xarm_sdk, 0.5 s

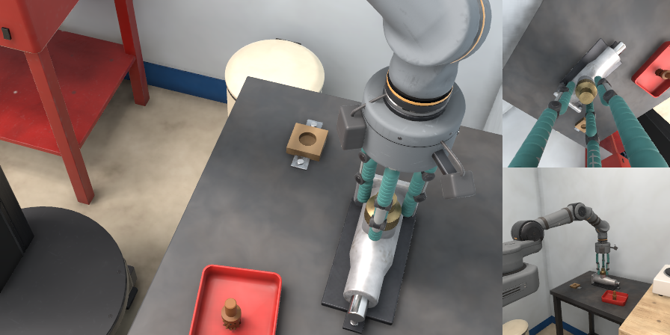R 690 -13 95, -1 0 -100, -6 -100 0, 48. Camera 687 -506 792, -19 57 -80, 95 31 0
arm.set_servo_cartesian([689.6, -12.6, 94.7, 179.8, 0.6, -3.4])
arm.set_gripper_position(319)

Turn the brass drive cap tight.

arm.set_servo_cartesian([689.7, -12.8, 97.0, 179.8, 0.5, -3.8])
arm.set_gripper_position(409)
